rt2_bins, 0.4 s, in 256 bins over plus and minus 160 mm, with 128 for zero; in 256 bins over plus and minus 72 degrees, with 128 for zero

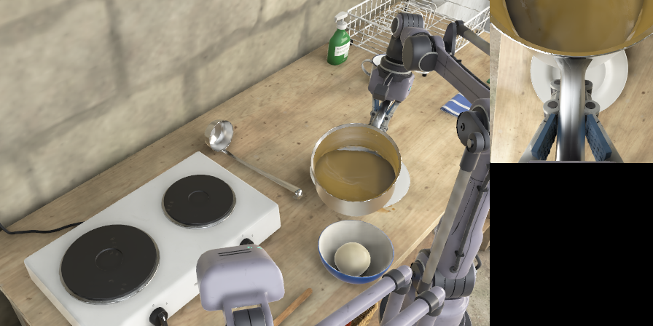R 284 -210 185, -2 21 -98, 97 25 3, 1. Camera -146 635 905, 52 -53 -66, -72 -70 0

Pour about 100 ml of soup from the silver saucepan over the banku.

0 128 128 128 129 130 128 255
